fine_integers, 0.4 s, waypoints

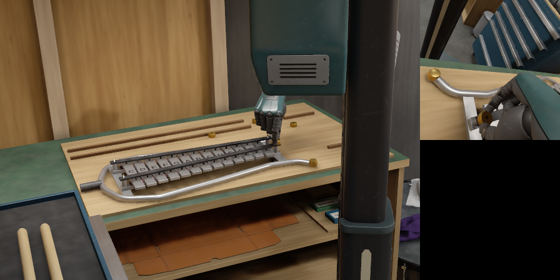R 109 -458 68, 0 3 -100, 14 99 3, 6, tips 13 33 124, 16 62 125, 7 45 63, -10 43 56, -22 42 51. Base. Camera -10 1125 692, 18 -91 -37, -98 -17 -5
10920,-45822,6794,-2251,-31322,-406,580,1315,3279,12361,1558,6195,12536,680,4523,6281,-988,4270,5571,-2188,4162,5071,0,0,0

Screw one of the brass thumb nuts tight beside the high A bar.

10893,-45924,6852,-8934,-30204,-377,0,2008,5548,11470,2017,3695,11459,677,4528,6276,-1019,4207,5600,-2150,4163,5062,-8,0,-2
